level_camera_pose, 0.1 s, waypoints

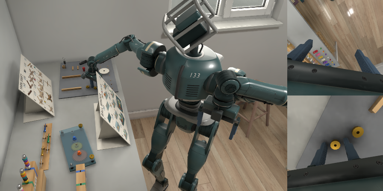R -323 1129 1486, 0 100 0, -85 0 53, 43. L 269 683 660, 0 100 0, 84 0 -54, 110. Base. Camera 1932, 1 63 78, 100 -2 0
R419782621500600500415500553043 L567671415500600500584500446110 B500500500

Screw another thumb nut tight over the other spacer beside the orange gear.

R419782621500600500415500553000 B500499500
